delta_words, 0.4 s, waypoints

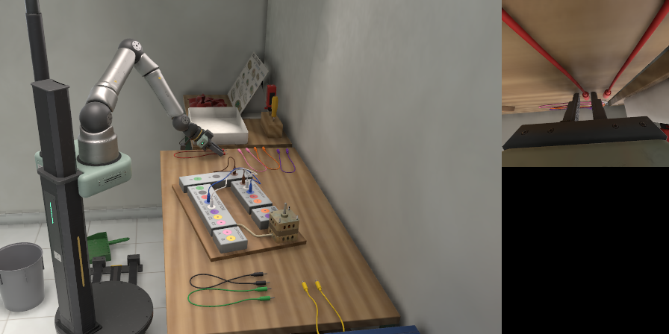R -92 929 2082, 76 64 11, -14 0 99, 20. Base. Camera 1805, 2 43 90, 100 -5 0

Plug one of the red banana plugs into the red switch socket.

R right 1 up 4 away 2 tipaway 0 close 20 B500500500
